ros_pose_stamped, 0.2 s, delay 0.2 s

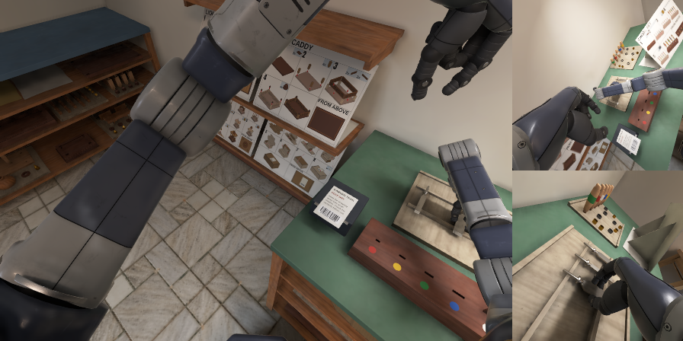R 473 -564 29, -2 -3 -100, -59 -80 4, 19, tips 15 29 124, 23 64 125, 6 63 125, -10 41 58, -21 40 52. L 408 -219 477, 0 0 -100, -27 96 0, 16, tips 15 -25 125, 15 -69 126, 6 -43 74, -10 -40 66, -21 -39 60. Base. Camera 112 1 649, 65 3 -76, 4 -100 0
right_pose: {position: {x: 0.4730, y: -0.5640, z: 0.0290}, orientation: {x: 0.950, y: -0.313, z: -0.006, w: 0.018}}
right_gripper: {position: 0.0189}
right_thumb: {thumb_x: 0.0151, thumb_y: 0.0293, thumb_z: 0.1242}
right_index: {index_x: 0.0233, index_y: 0.0635, index_z: 0.1250}
right_middle: {middle_x: 0.0063, middle_y: 0.0629, middle_z: 0.1254}
right_ring: {ring_x: -0.0098, ring_y: 0.0409, ring_z: 0.0575}
right_little: {little_x: -0.0213, little_y: 0.0405, little_z: 0.0521}
left_pose: {position: {x: 0.4078, y: -0.2192, z: 0.4775}, orientation: {x: 0.134, y: -0.991, z: 0.000, w: 0.000}}
left_gripper: {position: 0.0161}
left_thumb: {thumb_x: 0.0153, thumb_y: -0.0249, thumb_z: 0.1247}
left_index: {index_x: 0.0155, index_y: -0.0688, index_z: 0.1256}
left_middle: {middle_x: 0.0065, middle_y: -0.0432, middle_z: 0.0741}
left_ring: {ring_x: -0.0101, ring_y: -0.0401, ring_z: 0.0659}
left_little: {little_x: -0.0213, little_y: -0.0390, little_z: 0.0597}
base: {forward: 0.0000, left: 0.0000, turn_left: 0.000}

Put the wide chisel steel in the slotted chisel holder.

right_pose: {position: {x: 0.4735, y: -0.5636, z: 0.0323}, orientation: {x: 0.950, y: -0.313, z: -0.006, w: 0.018}}
right_gripper: {position: 0.0040}
right_thumb: {thumb_x: 0.0156, thumb_y: 0.0385, thumb_z: 0.1222}
right_index: {index_x: 0.0234, index_y: 0.0610, index_z: 0.1245}
right_middle: {middle_x: 0.0059, middle_y: 0.0583, middle_z: 0.1237}
right_ring: {ring_x: -0.0098, ring_y: 0.0427, ring_z: 0.0564}
right_little: {little_x: -0.0210, little_y: 0.0408, little_z: 0.0514}
left_pose: {position: {x: 0.4079, y: -0.2192, z: 0.4774}, orientation: {x: 0.134, y: -0.991, z: 0.000, w: 0.000}}
left_thumb: {thumb_x: 0.0158, thumb_y: -0.0251, thumb_z: 0.1247}
left_index: {index_x: 0.0160, index_y: -0.0682, index_z: 0.1255}
left_middle: {middle_x: 0.0064, middle_y: -0.0435, middle_z: 0.0739}
left_ring: {ring_x: -0.0102, ring_y: -0.0405, ring_z: 0.0656}
left_little: {little_x: -0.0211, little_y: -0.0392, little_z: 0.0589}
base: {forward: -0.0002, left: -0.0002, turn_left: 0.000}
